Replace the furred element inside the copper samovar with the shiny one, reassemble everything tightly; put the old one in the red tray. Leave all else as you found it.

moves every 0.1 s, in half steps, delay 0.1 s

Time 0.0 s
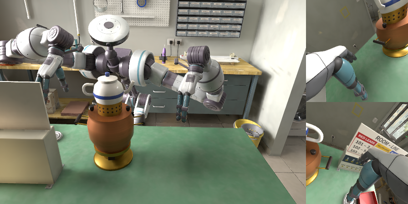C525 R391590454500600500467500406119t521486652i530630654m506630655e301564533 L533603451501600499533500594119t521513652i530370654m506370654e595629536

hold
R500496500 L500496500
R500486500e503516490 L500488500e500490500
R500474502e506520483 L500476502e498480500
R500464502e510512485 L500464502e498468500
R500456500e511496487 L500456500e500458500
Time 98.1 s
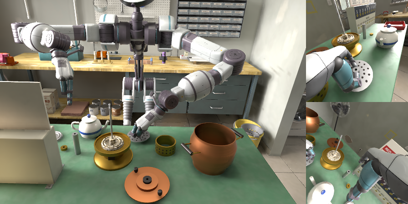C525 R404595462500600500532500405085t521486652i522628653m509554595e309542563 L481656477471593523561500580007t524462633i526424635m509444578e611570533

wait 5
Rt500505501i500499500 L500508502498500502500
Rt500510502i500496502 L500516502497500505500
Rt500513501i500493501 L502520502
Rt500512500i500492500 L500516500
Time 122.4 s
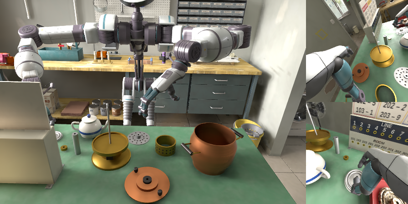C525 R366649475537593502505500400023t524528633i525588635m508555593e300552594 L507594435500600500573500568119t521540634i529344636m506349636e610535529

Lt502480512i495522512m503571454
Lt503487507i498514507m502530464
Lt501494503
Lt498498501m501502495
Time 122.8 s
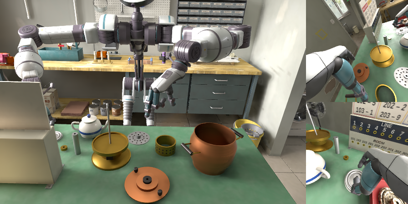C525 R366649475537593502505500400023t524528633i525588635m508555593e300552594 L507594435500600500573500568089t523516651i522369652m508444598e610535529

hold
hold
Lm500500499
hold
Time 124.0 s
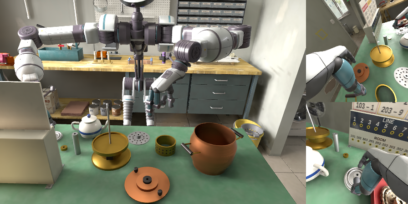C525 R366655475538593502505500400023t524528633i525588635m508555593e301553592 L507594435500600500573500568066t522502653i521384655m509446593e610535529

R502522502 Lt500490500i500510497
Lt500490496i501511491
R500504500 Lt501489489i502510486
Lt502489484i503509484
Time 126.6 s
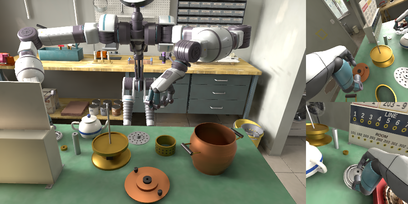C525 R366660475537593502505500400010t524536633i527578635m508554587e301554590 L507594435500600500573500568020t524470633i525413635m508446593e610535529

hold
R500498500m500500496
R500496500
R500492500m500501497
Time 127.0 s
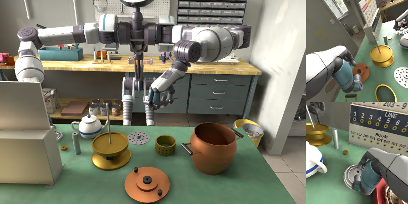C525 R366659475537593502505500400010t524536633i526578635m509554582e301554590 L507594435500600500573500568020t524470633i525413635m508446593e610535529

R500488500
R500482500
R504472499
R517452493
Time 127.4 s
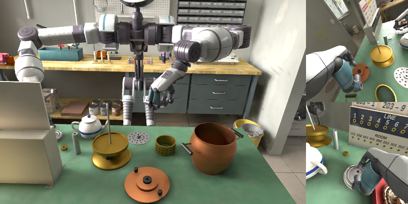C525 R366657475537593502505500400010t524536633i526578635m509555579e301554591 L507594435500600500573500568020t524470633i525413635m508446593e610535529

R534432485500498500500
R551420480
R562418475e504488477
R570416472
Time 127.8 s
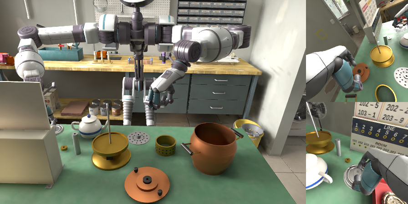C525 R371645472537593502505500400010t524536633i526578635m509555579e301552592 L507594435500600500573500568020t524470633i525413635m508446593e610535529

R573416469500498500500
R574418471
R575416469
R575416469500498500500
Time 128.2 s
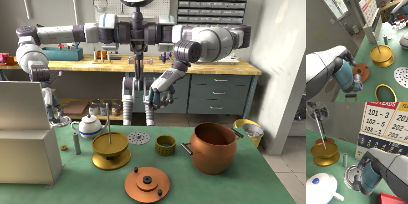C525 R386628466537593502506500400010t524536633i526578635m509555579e302551584 L507594435500600500573500568020t524470633i525413635m508446593e610535529

R577416468
R577416468500498500500e518484437
R575418469500498500500
R577418468
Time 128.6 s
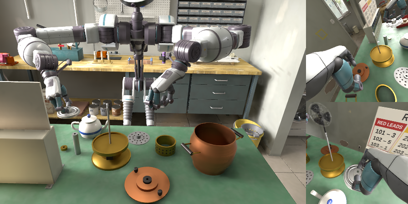C525 R401611460537593502507500400010t524536633i526578635m509555579e305549573 L507594435500600500573500568020t524470633i525413635m508446593e610535529

R577416468500498498500
R579422468
R581424465500498500500
R587430464e547472417
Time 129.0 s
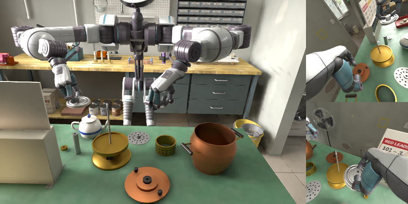C525 R417595453538593503508500400010t524536633i526578635m509555579e311546559 L507594435500600500573500568020t524470633i525413635m508446593e610535529

R591438463500498500500e551470418
R591454463e555476420
R589472464e556486424
R581496467e552498433
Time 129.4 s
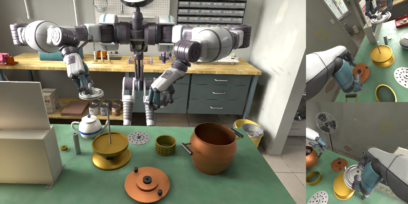C525 R435582446538593504509500400010t524536633i526578635m509555579e321540542 L507594435500600500573500568020t524470633i525413635m508446593e610534529

R571512469498498500500e549502441
R549528480e535508460
R526532489e518510480
R508522498
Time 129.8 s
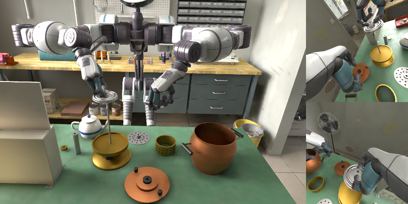C525 R450584440537593504510500401010t524536633i526578635m509555579e331540530 L507594435500600500573500568020t524470633i525413635m508446593e610535529

hold
hold
R500500500
hold
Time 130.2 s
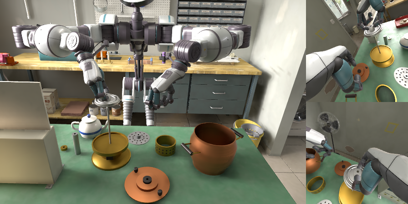C525 R451587439537593504510500401010t524536633i526578635m509555579e332541529 L507594435500600500573500568020t524470633i525413635m508446593e610535529

hold
hold
R500500500
hold
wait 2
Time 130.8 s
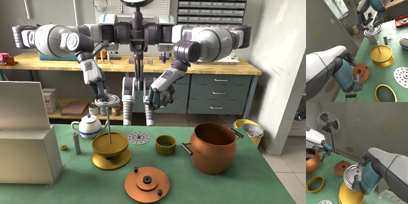C525 R451587439537593504510500401010t524536633i526578635m509555579e332542529 L507594435500600500573500568020t524470633i525413635m508446593e610535529

R500504498 L494514511502498502500
R498508498500500498500 L485530525505498505500
R498512500 L474554542508496509500
R500512500 L467568551508494511500e510526508
R502512500 L465578560511492512500e510528508
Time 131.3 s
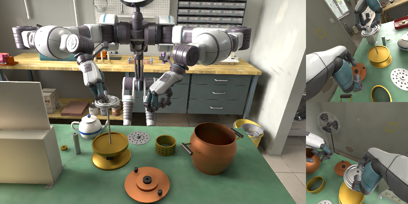C525 R451589439538592504510500401010t524536633i526578635m509555579e331543529 L504599440497600503572500569020t524470633i525413635m508446593e611537530

R500510500 L464578564511492514500e507534507
L462582567513492514500e507542507
R500500500 L460580565513494514500e505542505
L460580565511494512500e503542504
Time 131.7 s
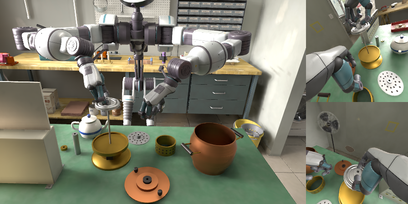C525 R451591439538592504510500401010t524536633i526578635m509555579e331544529 L496616453488599510568501574020t524470633i525413635m508446593e613544531

L462584565511492512500e501546504
L464580562511492514500e501548506
L465580560511492514500e499550504
L467582558511494512500e496554503
